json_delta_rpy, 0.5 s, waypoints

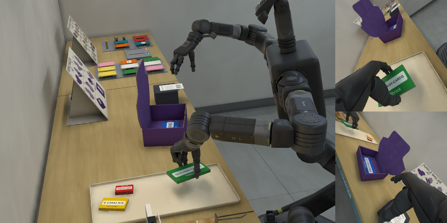R 481 -290 984, 12 13 -98, 66 73 18, 96, tips 15 -12 123, 23 104 125, 6 106 125, -10 40 66, -22 39 60. L 407 425 876, 0 0 -100, -58 81 0, 70, tips 15 -5 124, 24 -90 125, 7 -90 125, -9 -40 58, -21 -40 53. Base. Camera 258 1755 1643, 14 -91 -38, -99 -12 -8

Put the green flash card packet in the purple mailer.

{"right": {"position": {"x": 0.6, "y": -0.4, "z": -0.5}, "thumb": {"thumb_x": 0.1, "thumb_y": 0.5, "thumb_z": 0.3}, "index": {"index_x": 0.2, "index_y": 1.7, "index_z": -0.3}, "middle": {"middle_x": 0.1, "middle_y": 0.2, "middle_z": 0.0}, "ring": {"ring_x": -0.2, "ring_y": -0.1, "ring_z": 0.6}, "little": {"little_x": 0.5, "little_y": 0.1, "little_z": 0.4}}, "left": {"position": {"x": 71.5, "y": -91.2, "z": 40.6}, "rotation": {"roll": 0.1, "pitch": 0.3, "yaw": 14.1}, "grip": 0.57, "thumb": {"thumb_x": 0.6, "thumb_y": -18.1, "thumb_z": -0.9}, "index": {"index_x": -0.8, "index_y": 9.9, "index_z": 0.0}, "middle": {"middle_x": -0.1, "middle_y": 8.0, "middle_z": -0.9}, "ring": {"ring_x": -1.0, "ring_y": -1.6, "ring_z": -1.5}, "little": {"little_x": 0.0, "little_y": -1.1, "little_z": -1.5}}, "base": {"forward": 0.0, "left": -0.1, "turn_left": 0.0}}
